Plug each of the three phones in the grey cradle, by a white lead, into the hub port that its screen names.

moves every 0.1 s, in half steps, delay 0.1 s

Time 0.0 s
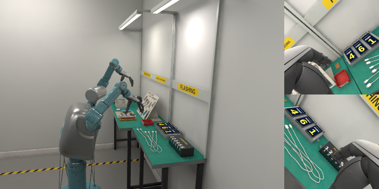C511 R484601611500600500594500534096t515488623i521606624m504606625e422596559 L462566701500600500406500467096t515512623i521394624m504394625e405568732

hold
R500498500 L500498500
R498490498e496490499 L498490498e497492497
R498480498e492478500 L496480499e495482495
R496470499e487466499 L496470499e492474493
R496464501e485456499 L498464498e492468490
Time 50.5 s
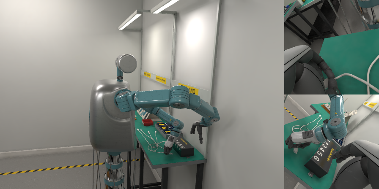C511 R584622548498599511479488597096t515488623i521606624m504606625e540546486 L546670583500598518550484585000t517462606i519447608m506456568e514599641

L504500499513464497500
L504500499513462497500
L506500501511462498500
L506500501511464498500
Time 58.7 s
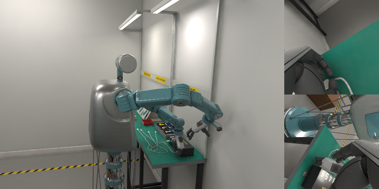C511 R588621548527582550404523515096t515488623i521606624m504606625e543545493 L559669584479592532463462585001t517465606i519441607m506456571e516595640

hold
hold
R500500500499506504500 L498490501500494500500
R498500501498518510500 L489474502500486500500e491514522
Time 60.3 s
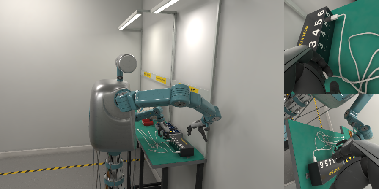C511 R584622548518596523433494574096t515488623i521606624m504606625e542545489 L539661636482597513415478547005t517467607i518439608m506456574e464629667

R498502501495532519500 L462502602498472491500e417500530
R498500500496532518500 L464500601498472489500e422502511
R498500500496532518500 L464498601498472489500e426510483
R498500501494532519500 L462500602498472491500e435512471
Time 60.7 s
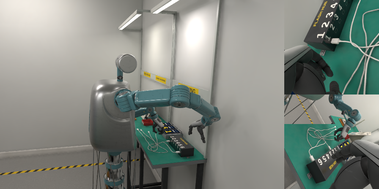C511 R584622548510598517450490586096t515488623i521606624m504606625e541546487 L532661655487599508406485531005t517467607i518439608m506456574e451629671

R498500501494532519500 L460502602498470491500e446510467
R500500502496530518500 L460502602498470491500e451504481
R500500500496528516500 L463500600498472491500
R500500500498518510500 L465500597498472491500
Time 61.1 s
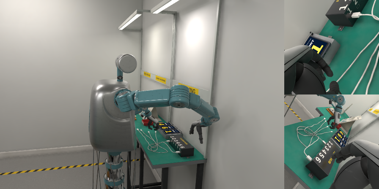C511 R583622548499599512476488596096t515488623i521606624m504606625e540546486 L523661680493600503401493508005t517467607i518439608m506456574e436631666

L467502589498470491500
L474500570498470489500
L481500547498474491500e489506477
L490500524499484496500e498508481
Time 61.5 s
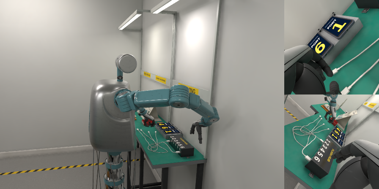C511 R583622548497599512479488597096t515488623i521606624m504606625e540545486 L518661694499600500401499490005t517467607i518439608m506456574e432630665

hold
hold
hold
hold
L502520490
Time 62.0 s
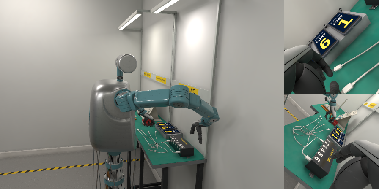C511 R583622548498599512479488597096t515488623i521606624m504606625e540545486 L517661696500600500401500485005t517467607i518439608m506456574e431631663

L504542482500502500500
L504556482
L504558484
L502548492
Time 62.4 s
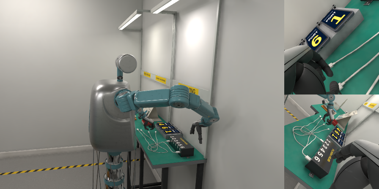C511 R583622548498599512479488597096t515488623i521606624m504606625e540545486 L518671692500600500401500486005t517467607i518439608m506456574e431632658

L501534496
L500518500
hold
hold
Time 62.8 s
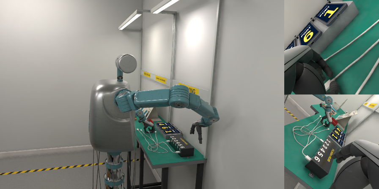C511 R583622548498599512479488597096t515488623i521606624m504606625e540545486 L518676692500600500401500486005t517467607i518439608m506456574e431633657

Lt500497500i500503500
Lt500495500i500505500
hold
Li500505501
Lt500503500i500505501
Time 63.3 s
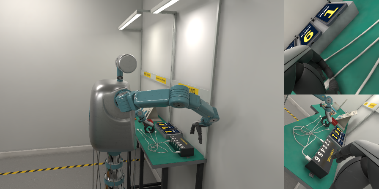C511 R583622548498599512479488597096t515488623i521606624m504606625e540545486 L518676692500600500401500486000t517463607i518443608m507456574e431633657

Li500500499
Lt501499498i501502498m500500499
R500500500 Lt501491496i501507496m500500497
L500498500500502500500t501489495i502509496
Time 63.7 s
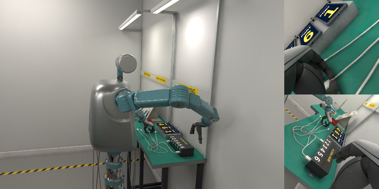C511 R583622548498599512479488597096t515488623i521606624m504606625e540545486 L518676692500600500401500486000t518464606i519446607m507456573e431633657

L501482496500514500500m500500497
L503466495500524500500i501508495m500500497
L505468489498532500500t501492496i500508495m500500497
L508478483496534499500i501509495m500500497e500484545
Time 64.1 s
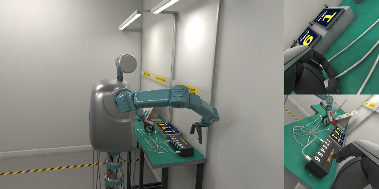C511 R583622548498599512479488597096t515488623i521606624m504606625e540545486 L518671691500600500400500498000t518461605i519447607m507456569e431631662

L511488480496536499500m500500497
L511492478494536499500
L512496476494536499500t501491496m500500497
L513496472494536499500
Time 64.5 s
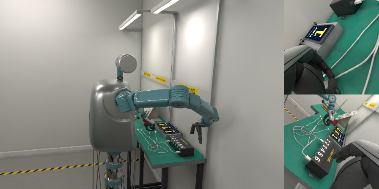C511 R583622548498599512479488597096t515488623i521606624m504606625e540546486 L520669686500600497403501524000t518461605i519447608m507456566e433628670

L513496472494536499500
L513494472494536499500i502510494m500499498
L513496472496536501500
L513496472496536499500
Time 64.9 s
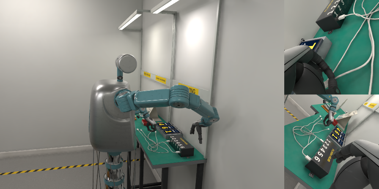C511 R583622548498599512479488597096t515488623i521606624m504606625e540545486 L523668680500600493413503549000t518461606i519447608m507456563e438627675

L513496472494536499500
L513494472494536499500
L513494472494536501500
L513496472494536501500
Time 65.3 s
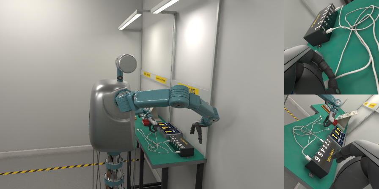C511 R583622548498599512479488597096t515488623i521606624m504606625e540545486 L526667674498599490429506570000t518461606i519447608m507455562e445625679

L512496474496536499500
L512496476496536499500
L513496478494536499500
L516498483494536499500
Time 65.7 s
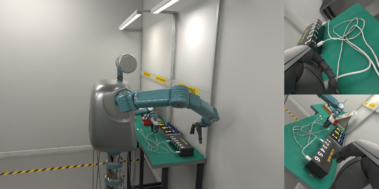C511 R583622548498599512479488597096t515488623i521606624m504606625e540545486 L528666669495599487450509586000t518461606i519447608m507455562e454624681

L522500487496530499500
L527500490498520500500
L528500496498510500500
L524502502
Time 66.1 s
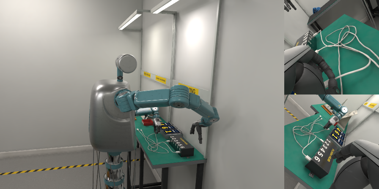C511 R583622548498599512479488597096t515488623i521606624m504606625e540545486 L533666666493599486467511594000t518461606i519447608m507455562e464622681

L516502504
hold
hold
hold
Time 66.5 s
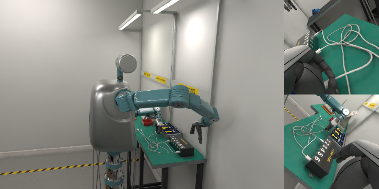C511 R583622548498599512479488597096t515488623i521606624m504606625e540545486 L535666667493599485468512594000t518461606i519447608m507455562e466621681

L506498501
L512496501
L514496501
L512498503
L508500502
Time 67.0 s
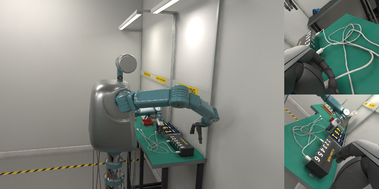C511 R583622548498599512479488597096t515488623i521606624m504606625e540546486 L538666667493599485468512594000t518461606i519447608m507455562e469620681

L508500502
L510498502
L511496505498500500500
L515496506496500499500
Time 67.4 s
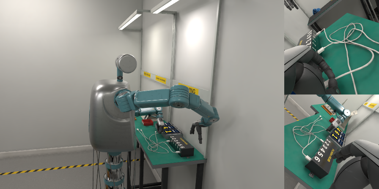C511 R583622548498599512479488597096t515488623i521606624m504606625e540546486 L539666667493599485468512594000t518461606i519447608m507455562e471620681

L518498504
L521498505497500497500
L521496507497500497500
L525496508495498497500
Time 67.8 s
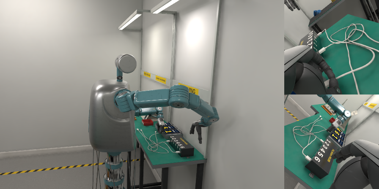C511 R583622548498599512479488597096t515488623i521606624m504606625e540546486 L540666667493598483469514594000t519462606i519447608m507455562e472619680

L525498508
L523498507495498497500
L521498507495498497500
L516498504
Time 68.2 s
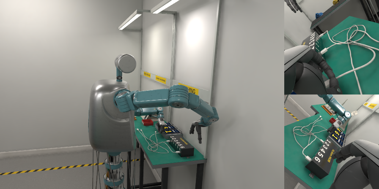C511 R582622548498599512478488597096t515488623i521606624m504606625e540546486 L541666668494597479469518593000t520462606i520447608m507455562e474618680

L508498502502498499500
L502498500504498499500
L496498499506498501500e491506496
L496498499
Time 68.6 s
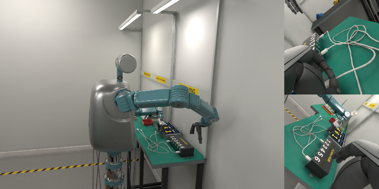C511 R583622548498599512479488597096t515488623i521606624m504606625e540545486 L540665667495598480469517593000t519461606i519447608m507455562e472620680

hold
hold
Lt501490495
Lt500494496i501506495m500500503
Lt500500499i500498498m500501506
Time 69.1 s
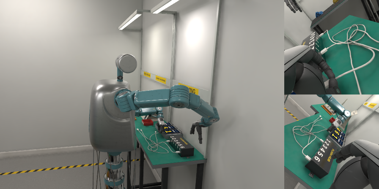C511 R583622548498599512479488597096t515488623i521606624m504606625e540545486 L540665667494598481468516593000t518461606i519447608m507455562e472620680

Lt499505500i499493499m499499508
Lt499506501i499492500m499501509
Lt500506501
L500498500t500502500i500498500m500501503
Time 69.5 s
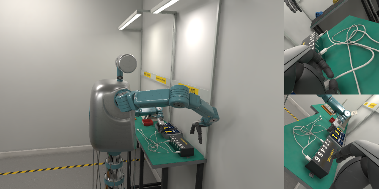C511 R583622548498599512479488597096t515488623i521606624m504606625e540545486 L540665667494598481468516593003t517466606i518440608m506456572e472620680

L493482503500500498500
L488468507503502495500
L488474518510502484500
L492490527515500473500
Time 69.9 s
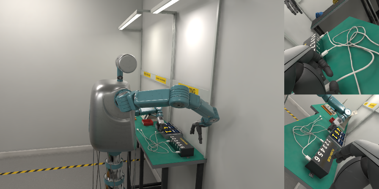C511 R583622548498599512479488597096t515488623i521606624m504606625e540545486 L539661669497599483469515594004t518467606i518439607m506457574e468620682

L493500531518500467500
L494504536520500468500
L496506536520500466500
L496506536518500465500
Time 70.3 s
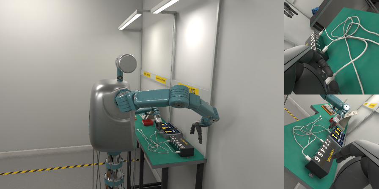C511 R583622548498599512479488597096t515488623i521606624m504606625e540545486 L538661675517598495472510595004t518467606i518439607m506457574e459621683

L494508536518500465500e451512491
L495508538520500466500
L496510536520500468500
L496512534520500468500
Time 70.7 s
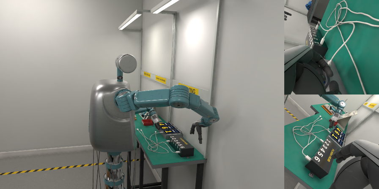C511 R583622548498599512479488597096t515488623i521606624m504606625e540545486 L538662684544589510474502596004t518467606i518439607m506457574e446623682

L499520531517500469500
L504530526514500475500
L510540517507500485500
L515544507
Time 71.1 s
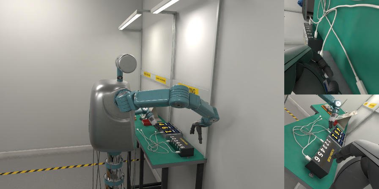C511 R583622548498599512479488597096t515488623i521606624m504606625e540545486 L539667691561577519474497596004t518467606i518439607m506457574e442625678

L512538503
L502530500
L482516496
L465504492
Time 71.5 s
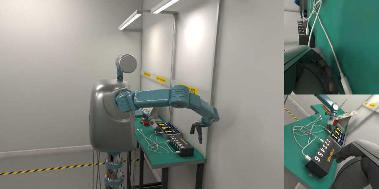C511 R583622548498599512479488597096t515488623i521606624m504606625e540545486 L541674691562576519474497596004t518467606i518439607m506457574e444626677

L457500490
L457496490e460500487
L469482493e467498492
L480468497500498502500e475494502
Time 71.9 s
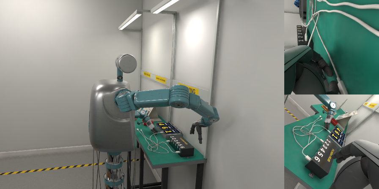C511 R583622548498599512479488597096t515488623i521606624m504606625e540545486 L532673689562576519474497596004t518467606i518439607m506457574e435626675

L489466504495490505500
L494472507490480508500
L498480508486472509500
L499486506485468511500
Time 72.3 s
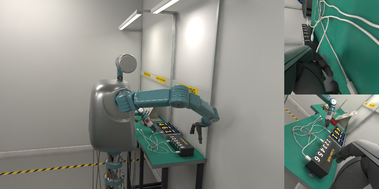C511 R583622548498599512479488597096t515488623i521606624m504606625e540545486 L529667690556580522464500593004t518467606i518439607m506457574e432625675

L498488508483468512500
L498488508483468512500
L498490508483468512500
L496492507483468512500
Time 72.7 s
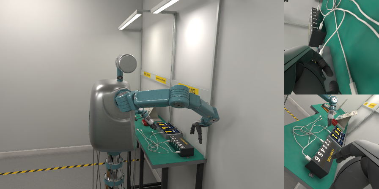C511 R583622548498599512479488597096t515488623i521606624m504606625e540545486 L529665692545586523445506583004t518467606i518439607m506457574e432626674

L498492508485468513500
L499492506485466513500
L499492506483466512500
L499492506483468512500
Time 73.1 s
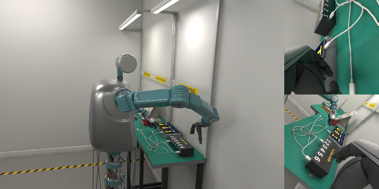C511 R583622548498599512479488597096t515488623i521606624m504606625e540545486 L527663693529593521424509564004t518467606i518439607m506457574e433627672

L500494508485468511500
L500494508485468511500
L499494506483468512500
L499494504483466512500
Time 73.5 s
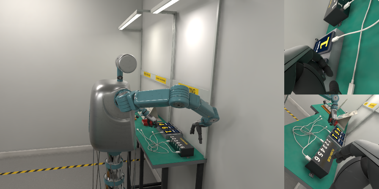C511 R583622548498599512479488597096t515488623i521606624m504606625e540545486 L527662695517597515410509544004t518467606i518439607m506457574e436629670

L501496504483466512500
L501496506483468512500
L501496506485468513500
L501498504485470511500
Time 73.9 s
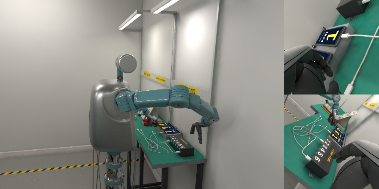C511 R583622548498599512479488597096t515488623i521606624m504606625e540545486 L526661695506600506403505523004t518467606i518439607m506457574e439630669

L500498502490480508500
hold
L500500500
hold
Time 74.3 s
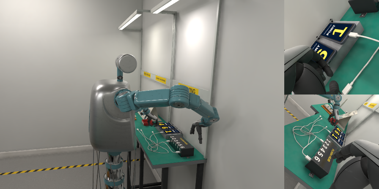C511 R583622548498599512479488597096t515488623i521606624m504606625e540545486 L526661696500600500400500507004t518467606i518439607m506457574e442631668

L500504498500498500500
L502520492500486500500
L503540486500474500500
L502554484502474500500
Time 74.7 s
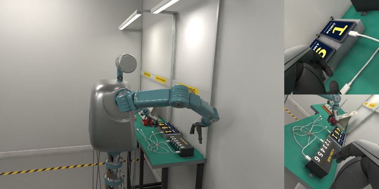C511 R583622548498599512479488597096t515488623i521606624m504606625e540545486 L526665694500600499400500498004t518467606i518439607m506457574e441632663

L503558486502480499500
L502550492500488498500
L500534498500496500500
L500516502
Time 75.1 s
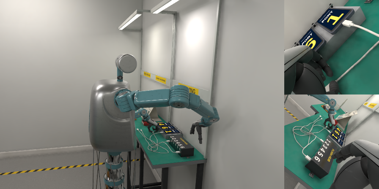C511 R583622548498599512479488597096t515488623i521606624m504606625e540545486 L527675692500600500401500488004t518467606i518439607m506457574e441634656

L500506500
hold
Li499500501
Lt500498501i500502501
Lt500496501i500504501
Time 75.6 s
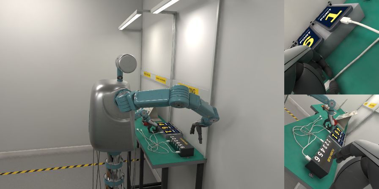C511 R583622548498599512479488597096t515488623i521606624m504606625e540545486 L527676692500600500401500488004t518467606i518439607m506457574e441634656

Lt500496500i500505500
Li500505500
Lt500498500i501505500
Li501505500
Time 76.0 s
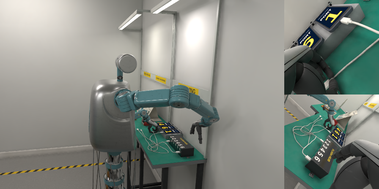C511 R583622548498599512479488597096t515488623i521606624m504606625e540545486 L527676692501600500401501488000t518463606i519443608m506457574e441634656

Lt500498500
Lt500501499i499500500
Lt500496498i500504498m500500499
Lt501492496i501508496m500500497
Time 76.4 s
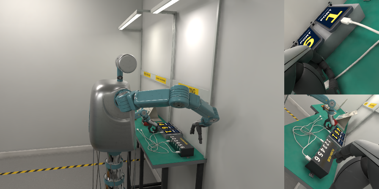C511 R583622548498599512479488597096t515488623i521606624m504606625e540545486 L527676692501600500401501488000t518463606i519446608m506457574e441634656

L498498500500502500500t501490495i502510495
L496482499500512500500m500500497
L497464497500524500500t501490495m500500497
L499466498498534500500i502510494m500500497
